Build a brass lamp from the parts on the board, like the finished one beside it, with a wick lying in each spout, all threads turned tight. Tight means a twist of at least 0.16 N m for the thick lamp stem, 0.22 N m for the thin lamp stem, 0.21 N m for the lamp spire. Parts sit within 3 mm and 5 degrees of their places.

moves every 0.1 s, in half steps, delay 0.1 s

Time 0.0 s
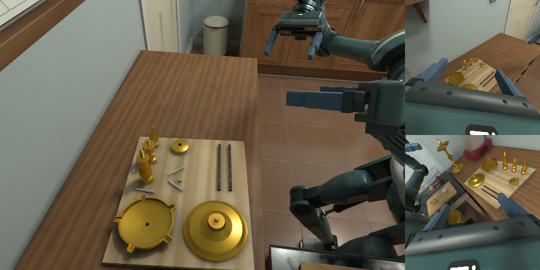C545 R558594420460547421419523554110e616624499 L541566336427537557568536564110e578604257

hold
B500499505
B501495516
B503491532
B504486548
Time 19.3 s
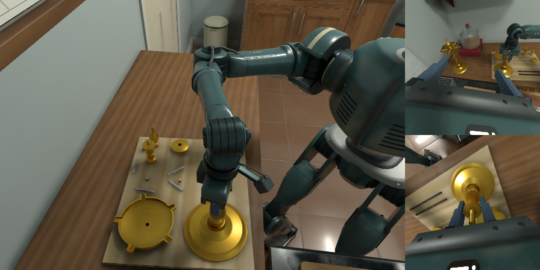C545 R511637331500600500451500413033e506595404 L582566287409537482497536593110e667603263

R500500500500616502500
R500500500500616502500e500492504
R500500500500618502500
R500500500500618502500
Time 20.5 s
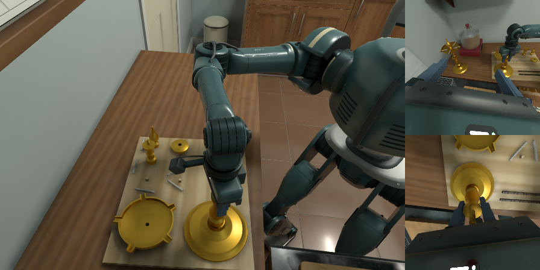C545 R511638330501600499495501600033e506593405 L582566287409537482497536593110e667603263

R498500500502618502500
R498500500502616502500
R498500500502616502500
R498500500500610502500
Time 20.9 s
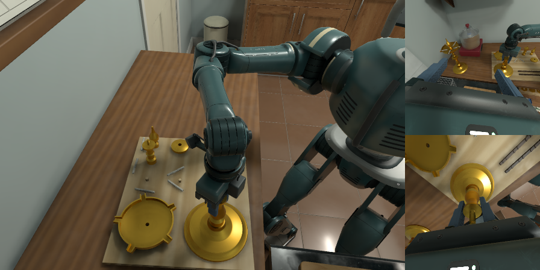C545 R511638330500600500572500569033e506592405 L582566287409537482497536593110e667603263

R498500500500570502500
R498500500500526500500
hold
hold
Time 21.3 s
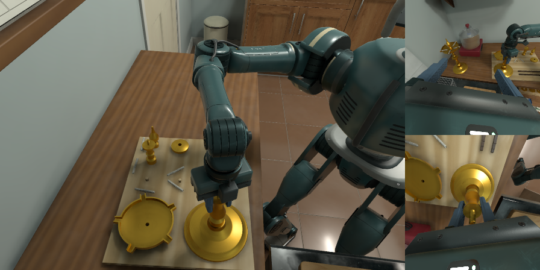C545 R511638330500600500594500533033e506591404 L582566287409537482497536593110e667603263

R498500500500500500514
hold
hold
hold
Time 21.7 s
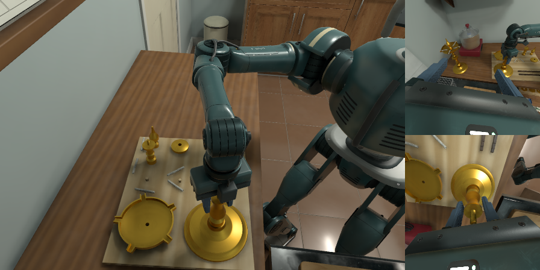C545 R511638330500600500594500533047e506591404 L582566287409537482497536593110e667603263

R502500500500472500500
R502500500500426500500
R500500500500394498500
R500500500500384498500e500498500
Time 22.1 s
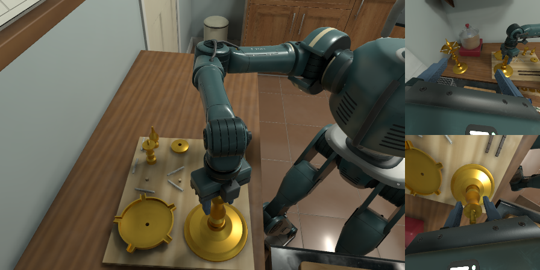C545 R511638330500600500577500563047e506592404 L582566287409537482497536593110e667603263

R500500500500382498500
R500500500500382498500
R500500500500382498500
R500500500500382500500
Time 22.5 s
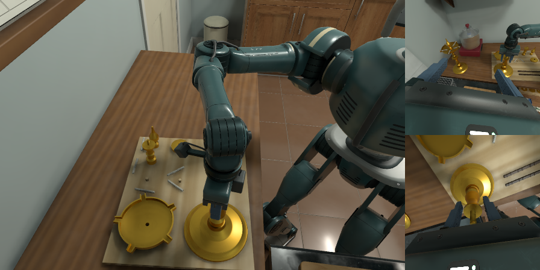C545 R511638330500600500502500600047e506592404 L582566287409537482497536593110e667603263

R500500500500380500500
R500500500500382498500
R500500500500382498500
R500500500500382498500
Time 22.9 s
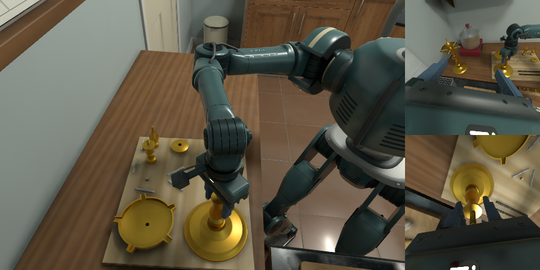C545 R511638330500600500424500565047e506594404 L582566287409537482497536593110e667603263

R500500500500382498500
R500500500500382498500
R500500500500382498500
R500500500500382500500
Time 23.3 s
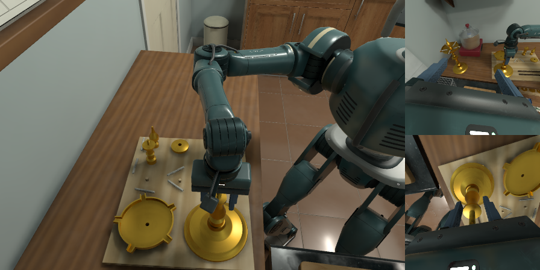C545 R511638330500600500401500484047e506595404 L582566287409537482497536593110e667603263

R500500500500382500500
R500500500500380498500
R500500500500380498500
R500500500500382498500
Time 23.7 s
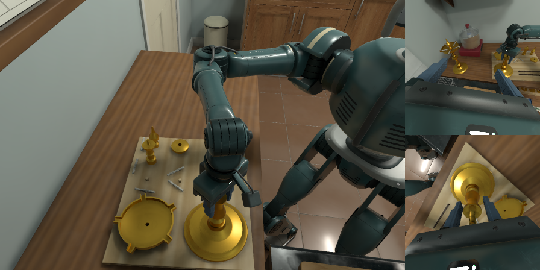C545 R511638330500600500449500414047e506596404 L582566287409537482497536593110e667603263

R500500500500382498500
R500500500500382500500
R500500500500382500500
R500500500502382498500
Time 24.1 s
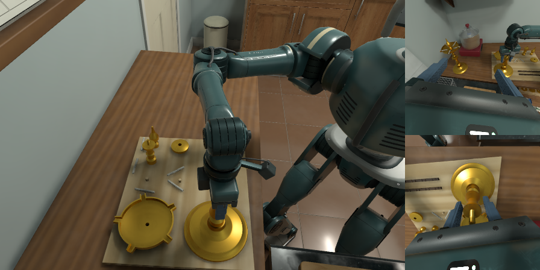C545 R511638330500600499533500405047e506596404 L582566287409537482497536593110e667603263

R500500500502380498500
R500500500500382498500
R500500500500406500500
R500500500500454500500
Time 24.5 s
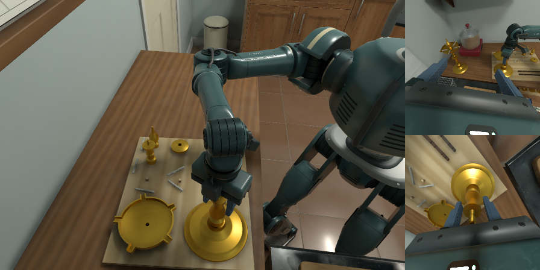C545 R511638330500600500593500463047e506597404 L582566287409537482497536593110e667603263

hold
hold
R500500500500502500460
R500500500500502500460
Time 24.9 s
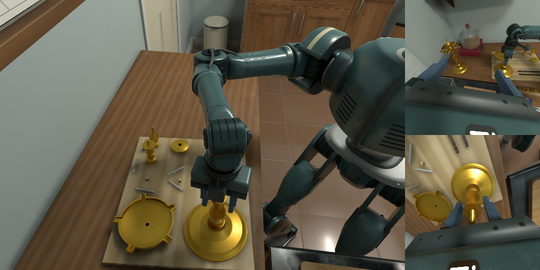C545 R511638330500600500597500474047e506597404 L582566287409537482497536593110e667603263

R500500500500500500460
R500500500500500500464
hold
hold
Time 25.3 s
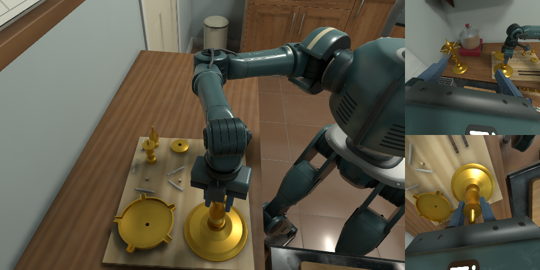C545 R511638330500600500596500473033e506597404 L582566287409537482497536593110e667603263

R500500500500508500500
R500500500500548500500
R500500500500592502500e500492504
R500500502500614502500
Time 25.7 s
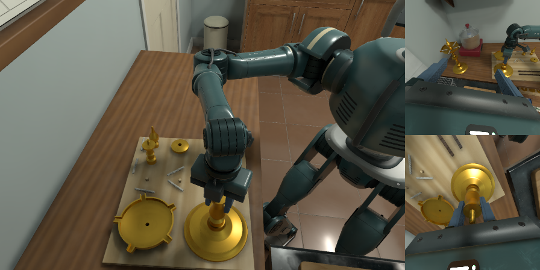C545 R511638330500600500582500442033e506596404 L582566287409537482497536593110e667603263

R500500502500618502500
R500500502500618502500
R500500502502618502500
R500500502502618502500
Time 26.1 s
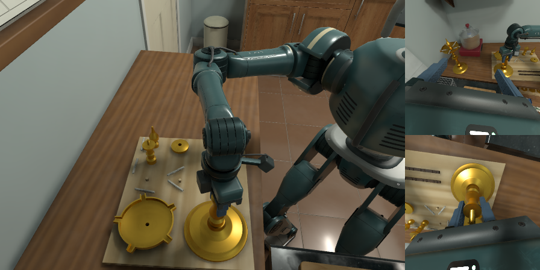C545 R511638330501600499509499400033e506596404 L582566287409537482497536593110e667603263

R500500502502618502500
R500500502502618502500
R500500502500620502500
R500500500500620502500
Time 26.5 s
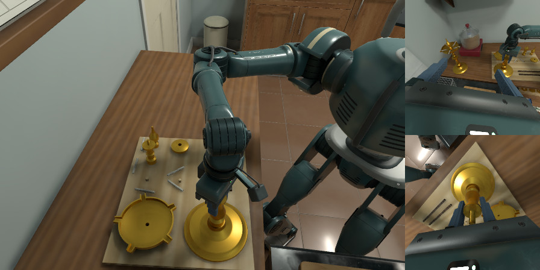C545 R511638331500600500430500428033e506596404 L582566287409537482497536593110e667603263

R500500500500620502500e500492502
R502500500500618502500 Le498500500
R500500500500618502500
R500500500500616502500
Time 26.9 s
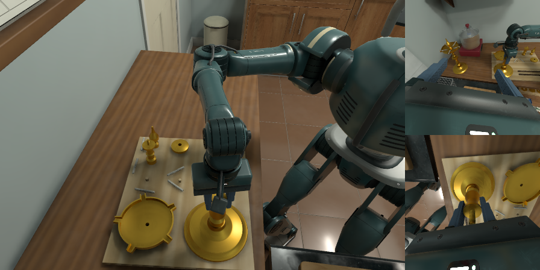C545 R511638331501600500400501508033e506595405 L582566287409537482497536593110e667603263

R500500500500618504500
R500500500500618504500e502486498
R500500500502620504500
R500500500502618502500
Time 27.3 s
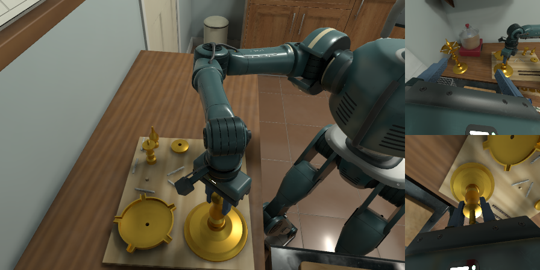C545 R511638331500600499442501581033e506593405 L582566287409537482497536593110e666604262

R500500500502618502500
R500500500502618502500
R500500500502618502500
R500500500502620502500
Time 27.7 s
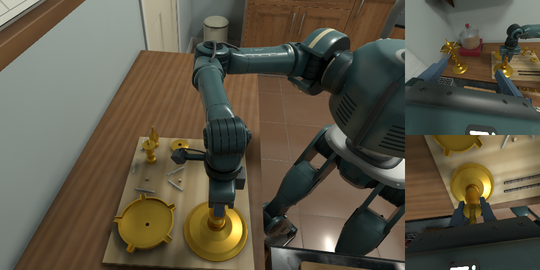C545 R511638330500600499525500597033e506592405 L582566287409537483497536593110e666604262

R500500500502618502500
R500500500500618502500
R500500500500612502500
R500500500500572502500
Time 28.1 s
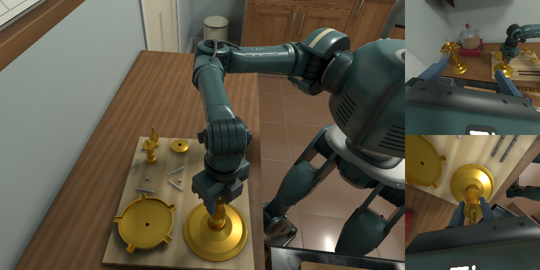C545 R511638330500600500589500546033e506591405 L582566287409537482497536593110e666604262

hold
hold
hold
R500500500500500500514
hold
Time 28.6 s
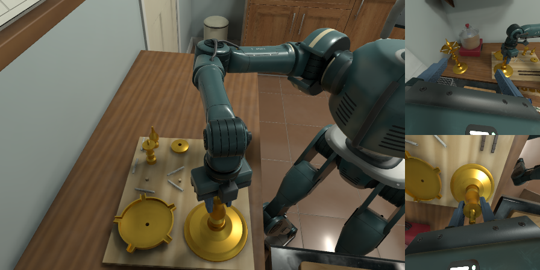C545 R511638330500600500594500535033e506591405 L582566287409537482497536593110e666604262

hold
hold
R500500500500474500500
R500500500500430500500
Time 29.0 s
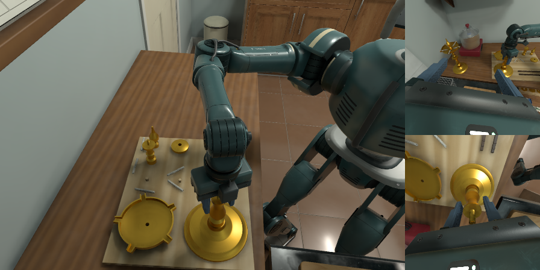C545 R511638330500600500593500537047e506591404 L582566287409537482497536593110e666604262

R500500500500398500500
R500500500500388498500
R500500500500386498500
R498500500500386498500
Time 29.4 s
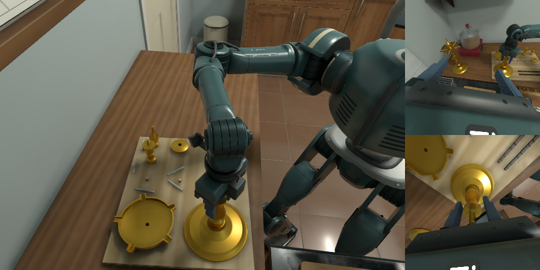C545 R511638330500600500544500590047e506593404 L582566287409537482497536593110e666604262

R500500500500386498500
R500500500500386498500
R500500500500386500500
R500500500500386500500
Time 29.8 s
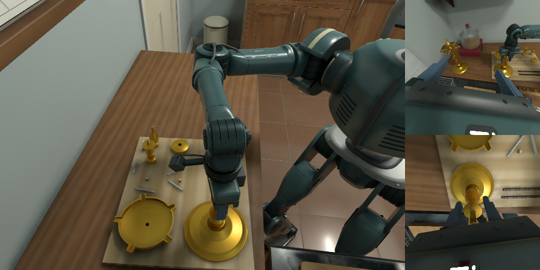C545 R511638330500600500463500593047e506594404 L582566287409537482497536593110e666604262

R500500500500386498500e500496500
R500500500500386498500
R500500500500386498500
R500500502500386498500
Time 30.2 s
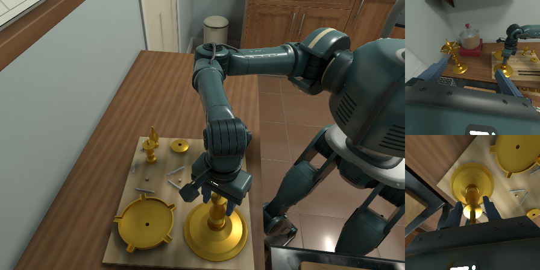C545 R511638330500600500406500534047e506594404 L582566287409537482497536593110e666604262

R500500500500388498500
R500500500500386498500
R500500500500386500500
R500500500500384500500
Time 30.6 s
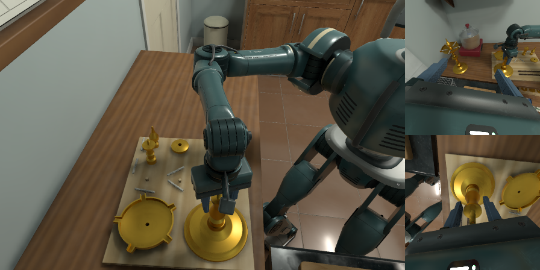C545 R511638330500600500412500453047e506595404 L582566287409537482497536593110e666604262

R500500500500410498500
R500500500500456498500
hold
hold
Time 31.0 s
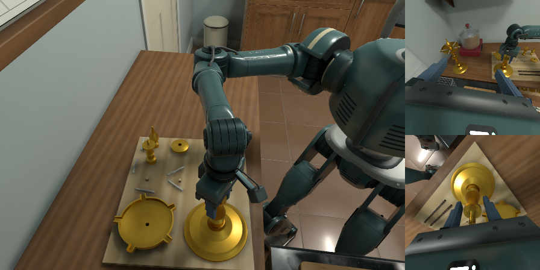C545 R511638331500600500447500415047e506595404 L582566287409537482497536593110e666604262

R500500500500500500460
R500500500500500500460
R500500500500500500460
R500500500500500500462
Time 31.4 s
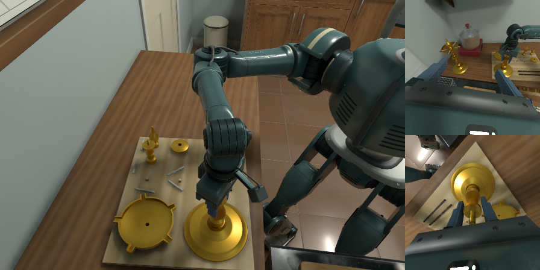C545 R511638330500600500447500415034e506595404 L582566287409537482497536593110e666604262

hold
hold
R500500500500508500500
R500500500500546500500
R500500500500588502500
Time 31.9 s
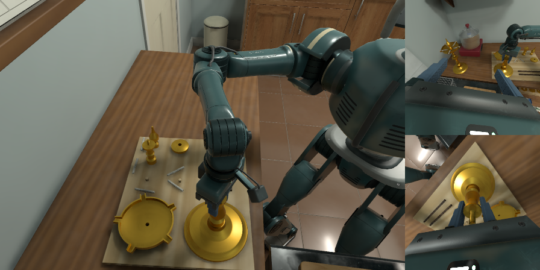C545 R511638330500600500442500419033e506595404 L582566287409537482497536593110e666604262

R500500500500606502500
R500500500500610502500
R500500500500612502500
R500500500500612502500
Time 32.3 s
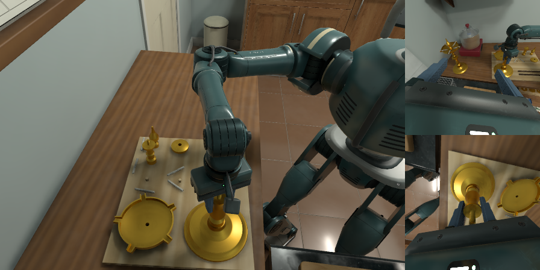C545 R511638331501600500401501483033e506595404 L582566287409537482497536593110e666604262

R500500500500612504500e500490504
R500500500500612504500
R500500500500610504500
R500500500500612502500
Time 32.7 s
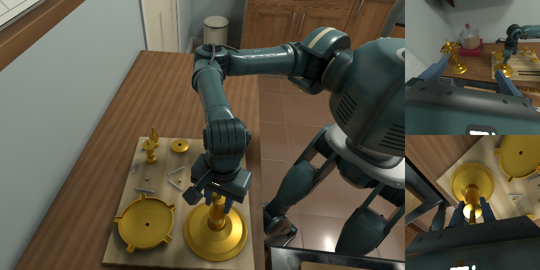C545 R511638330500600500420501561033e506594405 L582566287409537482497536593110e667603263

R500500500500612502500
R500500500502612502500
R500500500502610502500
R500500500502612502500
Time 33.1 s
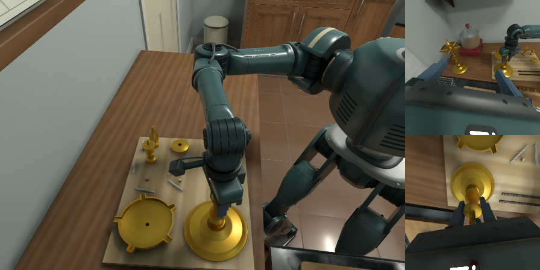C545 R511638330500600500489500599034e506593405 L582566287409537482497536593110e667603263

R500500500500614502500e502486498
R500500500500608502500
R498500500500574500500
R498500502502538500500
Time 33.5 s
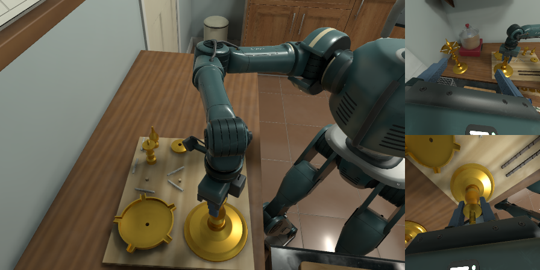C545 R511638330500600500561501579034e506591405 L582566287409537482497536593110e667604262

R500500500500516500500
R500500500
hold
hold
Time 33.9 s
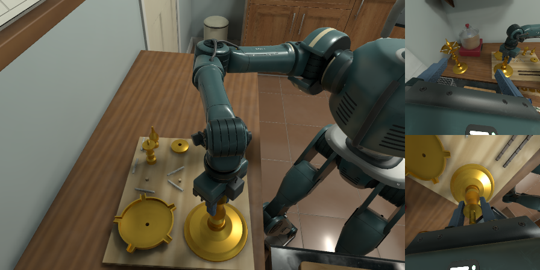C545 R511638331500600500569500573034e506591405 L582566287409537482497536593110e667603262

R500500500500500500513
hold
hold
hold
R500500500500474500500
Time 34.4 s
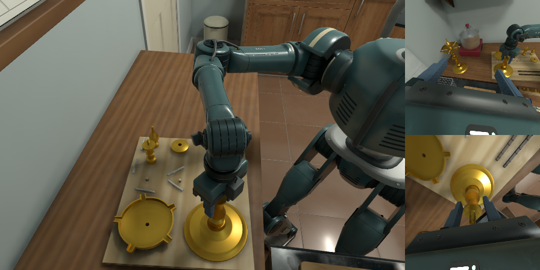C545 R511638331500600500569500573047e506591405 L582566287409537482497536593110e667604262

R500500500500428500500
R500500500500396498500
R500500500500384498500
R500500500500382498500
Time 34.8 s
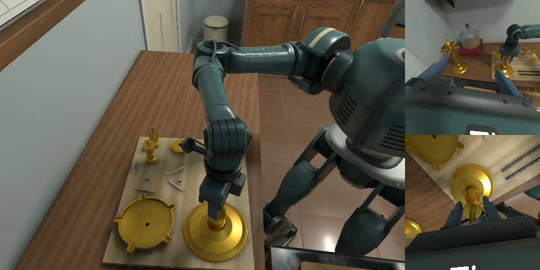C545 R511638331500600500521500598047e506592405 L582566287409537482497536593110e667604263

R500500500500380500500
R500500500500382500500
R500500500500380498500
R500500500500382498500
